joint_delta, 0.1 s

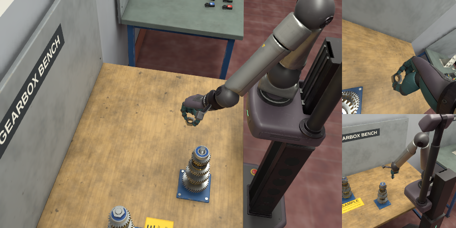R joints -76 21 -37 133 -52 30 122, 367 137 243, 0 0 -100, 83 -56 0, 16, tips 15 25 124, 16 66 125, 6 45 63, -10 43 56, -22 42 51. Torso joints 805. Base. Camera 389 967 1236, 4 -65 -76, -99 -14 6

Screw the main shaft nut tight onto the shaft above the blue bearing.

R445396549485510591418485t502518495i502481494m500499500r500500500l500500500
